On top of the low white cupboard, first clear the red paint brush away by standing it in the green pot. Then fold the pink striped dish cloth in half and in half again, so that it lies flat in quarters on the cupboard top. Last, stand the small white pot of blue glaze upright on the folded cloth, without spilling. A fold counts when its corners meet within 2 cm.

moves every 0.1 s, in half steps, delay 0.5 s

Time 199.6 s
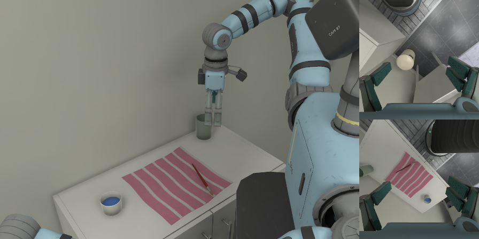C532 R523628464500600500487500401120e577551482 L434665337500600500487500401120e492622329

hold
R499500496499500501500
R494506486492504503500
R485512466477512506500
R472518442462520510500
R459516421448530514500
R448508405431540514500
R432492395415554513500
R418472401405566509500
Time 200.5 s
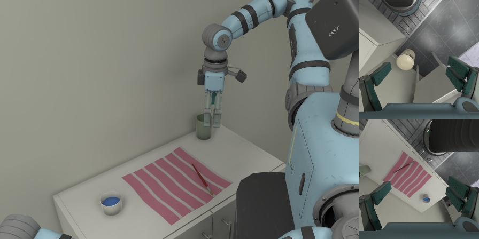C532 R522629461499600496485495401120e577551483 L434665337500600500487500401120e492622329

R404452421393578502500
R390440455382590492500
R381444505374600481500
R381466560364610468500
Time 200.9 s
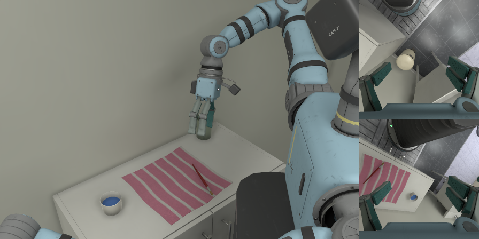C532 R513632444484589458464455418120e575560489 L434665337500600500487500401120e492622329

R394512609359612456500
R420554637371612453500e534648477
R454566625419598463500e522604477
R486554595474578466500e507550484
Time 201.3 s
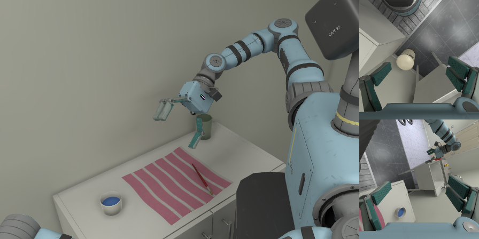C532 R492622431447541426436423503120e576582497 L434665337500600500487500401120e492622329

R515558568504560459500
R539582557510550443500
R566620564503548428500
R596654571494548414500
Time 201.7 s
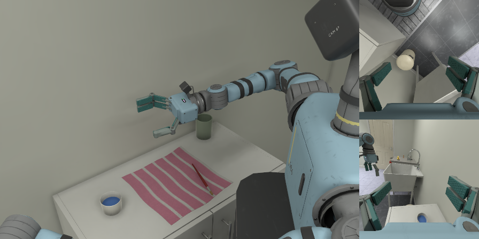C532 R473626454406508466466492594120e582614497 L434665337500600500487500401120e492622329

R621656559490544410500
R642646540483542406500
R642622529465558413500
R612588525451580433500
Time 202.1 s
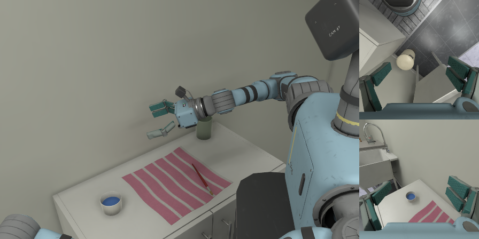C532 R479645470412546511511497599120e582624494 L434665337500600500487500401120e492622329

R572554523454588455500
R551536519461584468500
R538524512471570475500
R530514507480554481500
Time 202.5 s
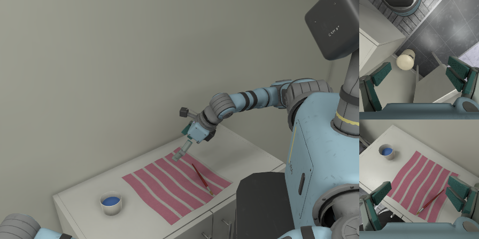C532 R502673479453586522536495593120e583628492 L434665337500600500487500401120e492622329

R520506503487538485500
R511502500494522492500
R504500499497508497500
R501500499
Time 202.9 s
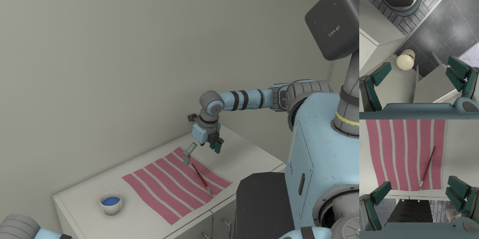C532 R517685483493600506585503552120e581630491 L434665337500600500487500401120e492622329

hold
hold
hold
R500508500e499510499 L501508499e500508500
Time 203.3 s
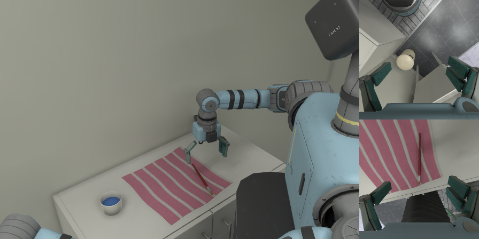C532 R520686483500600500594500535120e580631491 L434665337500600500487500401120e492622329

R500518500e499520499 L501518499e500518500
R500520500e500522500 L500522500e500522500
R500512500
R500502500
hold
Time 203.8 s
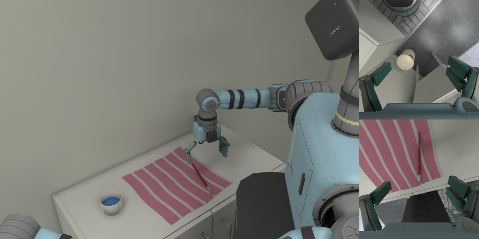C532 R520686483500600500594500535120e580632491 L434666337500600500487500401120e492622329

hold
hold
R501528499500500500460
R503558500500498500460
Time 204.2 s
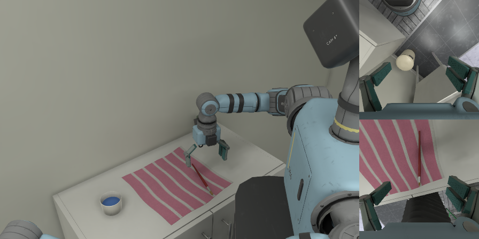C532 R520689483500600500594500535120e580634491 L434669337500600500487500401120e492625329

R504582499500498500460
R504590499501500499460
R503580497503500500460
R503558497501500501469
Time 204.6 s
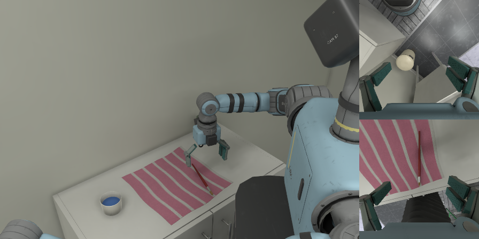C532 R520690483500600500594500535120e580634491 L434669337500600500487500401120e492625329

R501528499
hold
hold
hold
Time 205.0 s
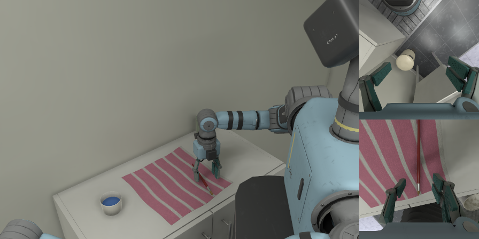C532 R521709483501600499593500536052e580649480 L434669337500600500487500401120e492625329

R500500500501500501468
R499500501
hold
hold
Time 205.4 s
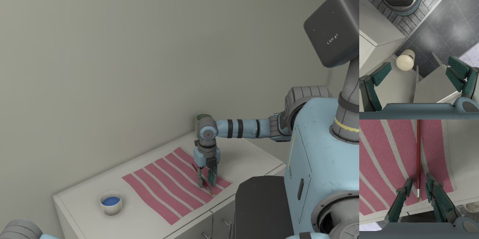C532 R521712483500600499593500536032e581651478 L434669337500600500487500401120e492625329

hold
R493484496504508499500
R482470493507518498500
R472472495508526500500
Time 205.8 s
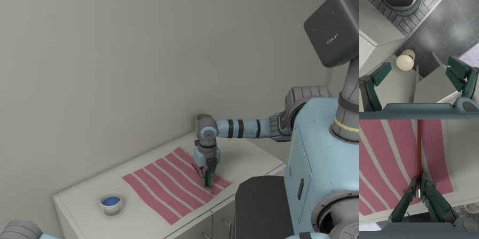C532 R521712483500600500593500536010e581651478 L434669337500600500487500401120e492625329

R465478496507532504500
R460484498507538507500
R462486502506538508500
R462488508507538510500
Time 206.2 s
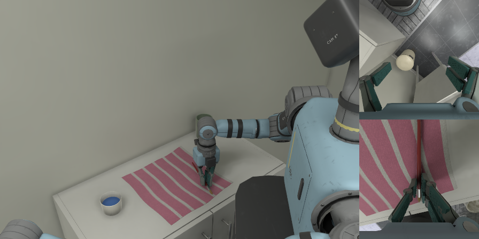C532 R520710483500600502595499532009e580652478 L434669337500600500487500401120e492625329

R462490510507536510500
R462492513507536510500
R462492519509538511500
R464492520509536511500
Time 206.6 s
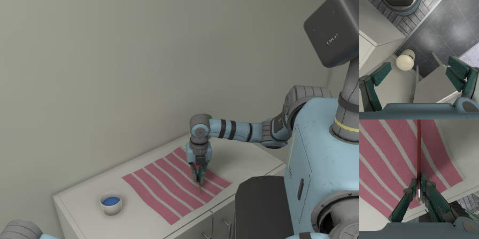C532 R511705482498600508600502504009e572656474 L434669337500600500487500401120e492625329

R465492525509536511500
R465492527509536511500
R467492532510538513500
R468492536510538513500
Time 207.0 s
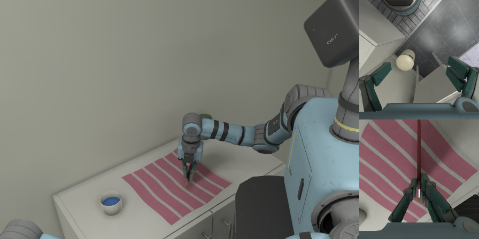C532 R503704485494599514597509477009e565658471 L434669337500600500487500401120e492625329

R471492539510536513500
R472492540510534513500
R474492541513534513500
R477490544513534513500
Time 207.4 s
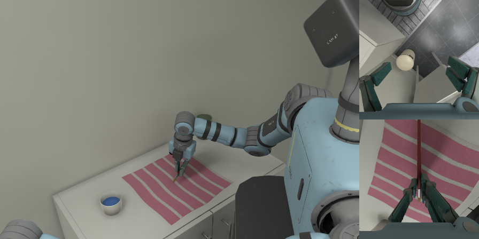C532 R495702491491597521586518453009e558658469 L434669337500600500487500401120e492625329

R480488547513536513500
R481488548514536514500
R482486550514536514500
R485484553514534514500
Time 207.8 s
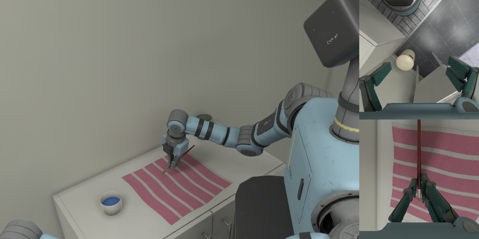C532 R489701500490595530570528434009e553656468 L434669337500600500487500401120e492625329

R488484553514532514500
R492482554514532517500
R495480554514534517500
R498476554514534517500
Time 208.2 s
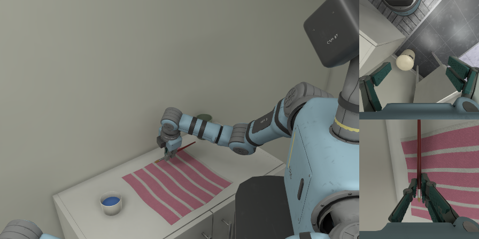C532 R486699508491592539550538422009e548655468 L434669337500600500487500401120e492625329

R501474554516532515500
R502474552517532517500
R505474552516532518500
R508472552514530520500
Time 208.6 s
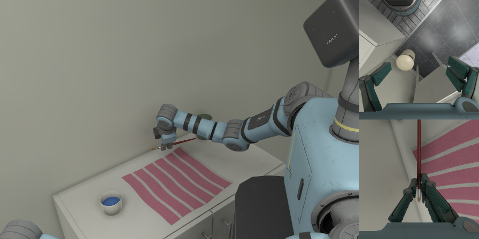C532 R483695521493586551522551417009e543650469 L434669337500600500487500401120e492625329

R511468552514530520500
R515466551514532520500
R515464551517532522500
R516466546516530521500
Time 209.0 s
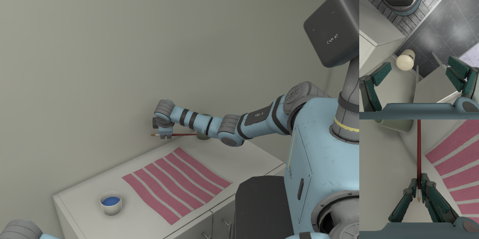C532 R483689532497579561495560420009e539647470 L434669337500600500487500401120e492625329

R519466546516530521500
R522466544516530521500
R525462549517530522500
R524462556517530525500 L499500504
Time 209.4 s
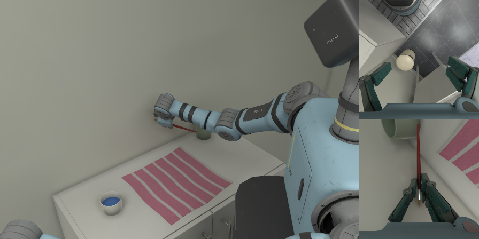C532 R486684541500574568472565429010e538644472 L434669337500600500487500401120e492625329

R521470559519528524500
R509482554514518514500
R487520510496494496500
hold
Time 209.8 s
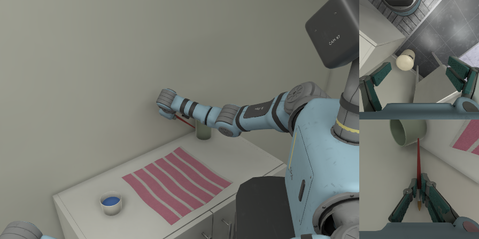C532 R491677548505567574448565444009e538641474 L435669336500600500487500401120e492625329

hold
R492508511 L496502504
hold
R492506509 L496502504
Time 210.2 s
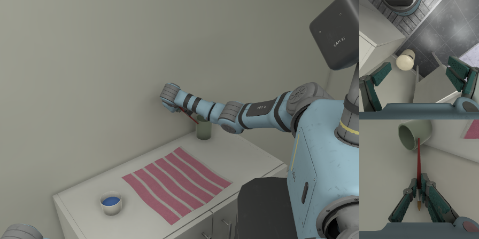C532 R496671551509564577435562456009e540640477 L435668336500600501487501401120e492625329

R493506507
R496506507
R497506506500500500500
R497506503
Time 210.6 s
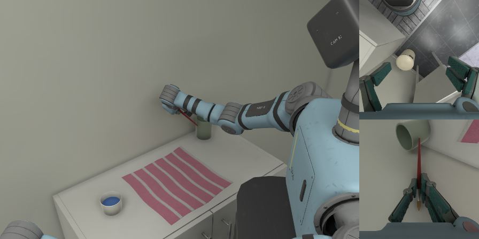C532 R495673551508565575438562452009e540641476 L435668337500600500487500401120e492625330

R497504503
R499504501500498500500
R501502501
R501502499 L500500500
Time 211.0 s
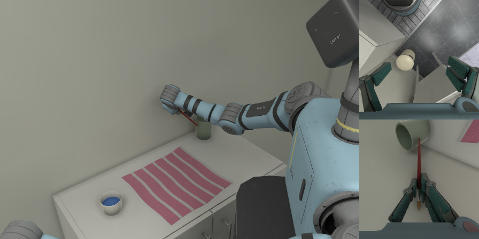C532 R495673551508565575438562452009e541641476 L435668337500600500487500401120e492625329

R508492491500504503500
R518480484499510507500
R525472485499516513500
R530470495500524517500
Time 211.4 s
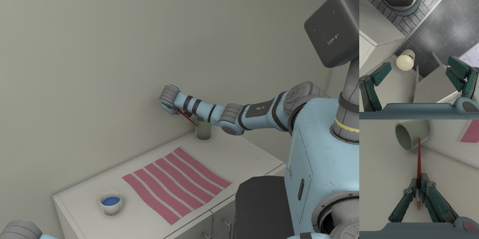C532 R494674551507565576438562453009e541642476 L434669337500600500487500401120e492625329

R531468502500528520500
R530466507499528521500
R528464511499528521500
R527464515499528521500
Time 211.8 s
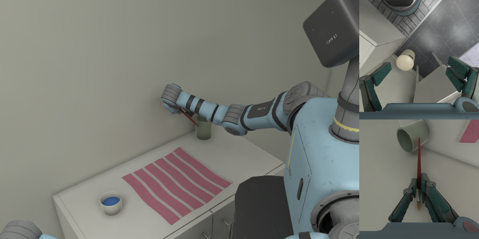C532 R497671549508565575433560455009e544643477 L434669337500600500487500401120e492625329

R529464519500530523500
R529466522500530523500
R530472526499528521500
R532476531500528523500
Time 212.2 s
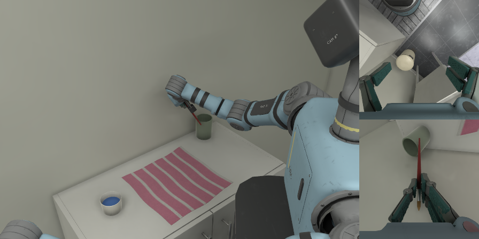C532 R504663550513567573416546472009e549640482 L434669337500600500487500401120e492625329

R536484532500528523500
R536490529500526523500
R539494529500528523500
R540496528500528523500
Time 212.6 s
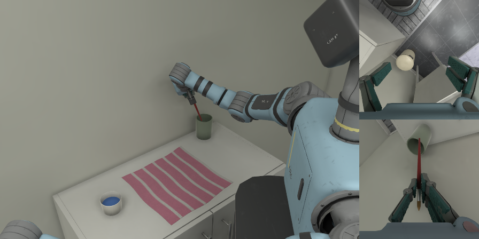C532 R510656554517570570405531491009e550634486 L434669337500600500487500401120e492625329

R539500526500528523500
R537502522500526520500
R527502515500520514500
R513500507
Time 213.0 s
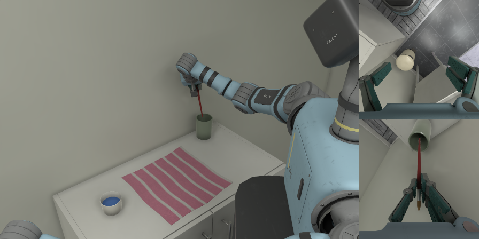C532 R516654560518572567402517509009e553630489 L434669337500600500487500401120e492625329

L500500500
hold
hold
R501516499
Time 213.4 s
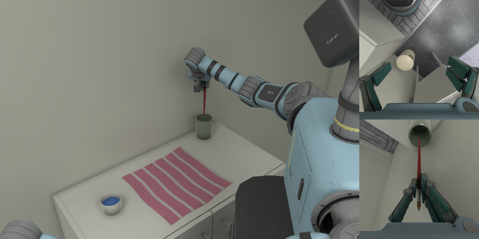C532 R525654566520575563404501529009e559625493 L434669337500600500487500401120e492625329

R501540499
R500562500
R500576500
R499580499
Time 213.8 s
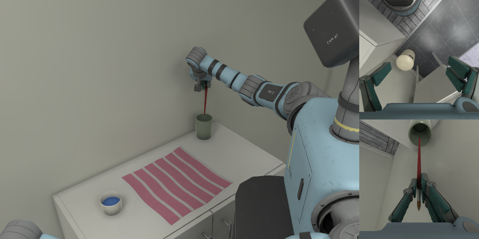C532 R525654566520575563405501530009e559625493 L434669337500600500487500401120e492625329

R499578499
R499562499
R500546497
R500526497
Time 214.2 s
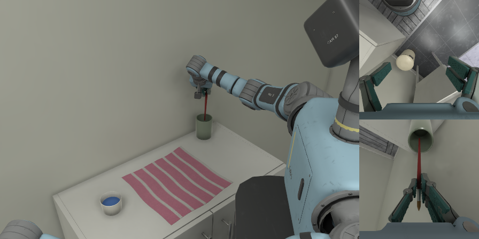C532 R525666566520575562405501530009e559630491 L434669337500600500487500401120e492625329

R500510500
hold
hold
R501498499499500501526
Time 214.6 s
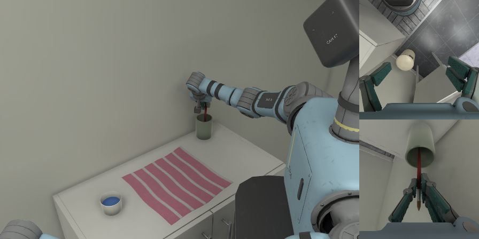C532 R525679566520575562405501530009e557634489 L434669337500600500487500401120e492625329

hold
R500500500
hold
hold
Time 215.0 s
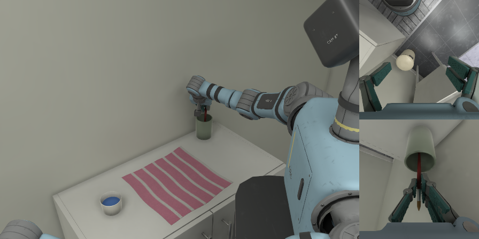C532 R525682566520575563405501530009e556635488 L434669337500600500487500401120e492625329

R497488492
R494470477
R492452459499498501500
R492444442494496503500
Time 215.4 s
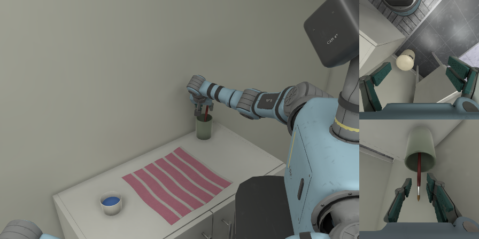C532 R525682566520576562405500530035e557635488 L434669337500600500487500401120e492625329

R500460425486496500500
R513492415479496496500
R521520412474496495500
R525536410472496495500
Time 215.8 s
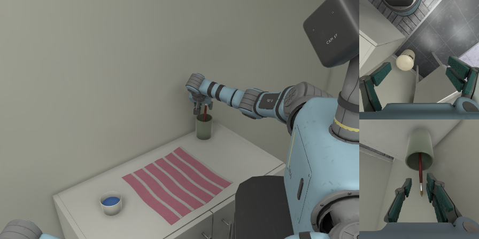C532 R524676561519576562404500529035e561634489 L434669337500600500487500401120e492625329

R531544410472496495500
R531546410473496496500
R530544412473496496500
R530544412473498496500
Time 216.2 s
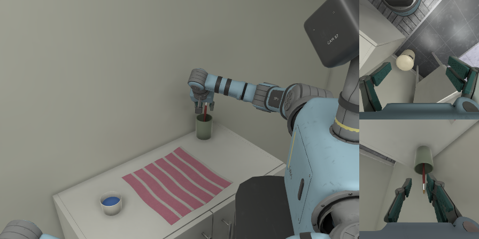C532 R525673544517582554403503525035e572630493 L434669337500600500487500401120e492625329

R530546412475496498500
R528546413475496498500
R528546410475496498500
R528544410476496499500
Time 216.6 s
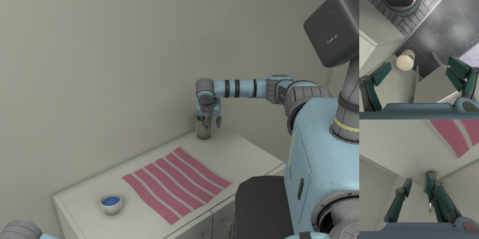C532 R531682526517590540403509520035e580623495 L434669337500600500487500401120e492625329

R528544413477494500500
R528544416476494502500
R523536428479496502500
R516526446484500502500
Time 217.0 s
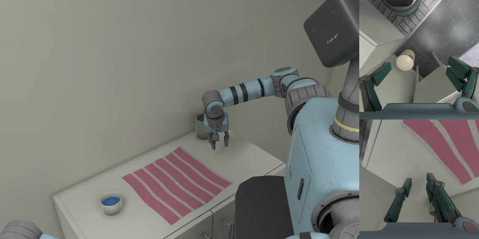C532 R536691510517594528402513516035e583620496 L434669337500600500487500401120e492625329

R508516469490500502500
R504508487
hold
hold
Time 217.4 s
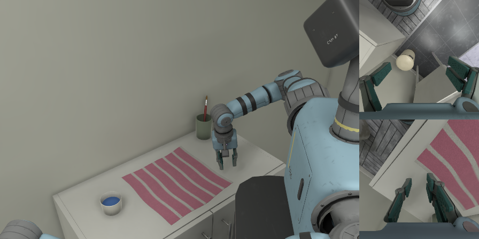C532 R542700492516598515401514509035e587622495 L434669337500600500487500401120e492625329

R500524500492500511500
R500546500485500521500
R500548500486500520500
R497540500490500516500
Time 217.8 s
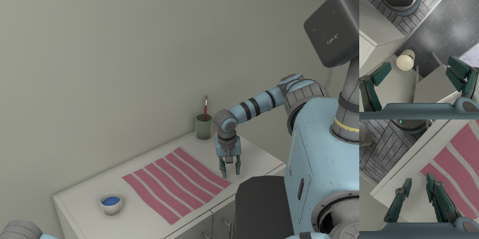C532 R543703486515598509401514508035e590625493 L434669337500600500487500401120e492625329

R497524500496500510500
hold
hold
hold
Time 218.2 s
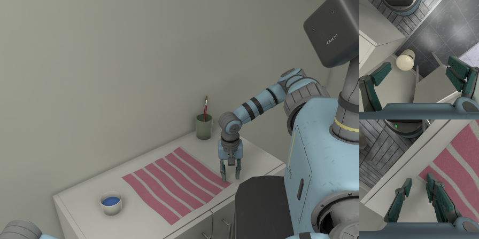C532 R544709486506600503400506508035e590621495 L434669337500600500487500401120e492625329

R501504501500500500465
R501506501
hold
hold
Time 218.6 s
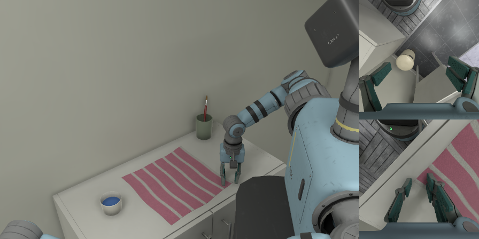C532 R543713486500600500400500508035e593622494 L434669337500600500487500401120e492625329

hold
hold
hold
hold
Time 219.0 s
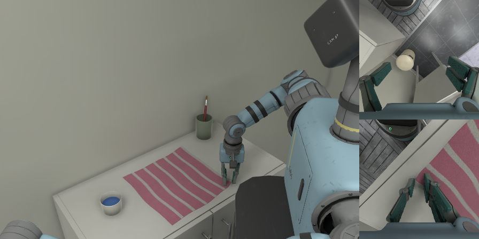C532 R543713486500600500400500507004e593622493 L434669337500600500487500401120e492625329

R480490500501490499500
R456480502501480499500
R428476503500472500500
R407476504499466501500
R395478507500462503500
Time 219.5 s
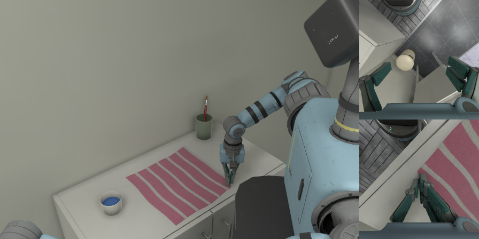C532 R543713486500600500400500508002e593623493 L434669337500600500487500401120e492625329

R394480512500462503500
R393484516500462503500
R390490516503460503500
R386494515504460504500
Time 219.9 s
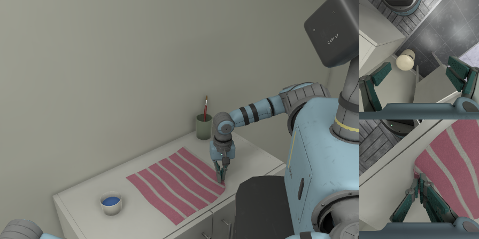C532 R529709487501600499401501488002e588638488 L434668337500600500487500401120e492625329

R387498510507462507500
R390500499510462507500
R396502483511462508500
R407500458509460506500
